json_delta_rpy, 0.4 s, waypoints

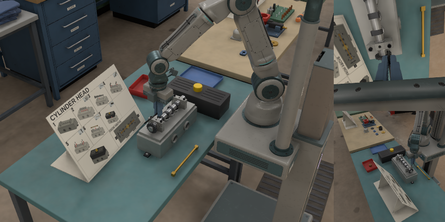R 388 300 200, 0 0 -100, -100 10 0, 4. Camera -289 1296 1144, 43 -66 -61, -84 -54 0

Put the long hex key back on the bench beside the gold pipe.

{"arm": {"position": {"x": -2.4, "y": 0.8, "z": -5.4}, "rotation": {"roll": -0.1, "pitch": 0.1, "yaw": 5.5}, "grip": 0.00}}
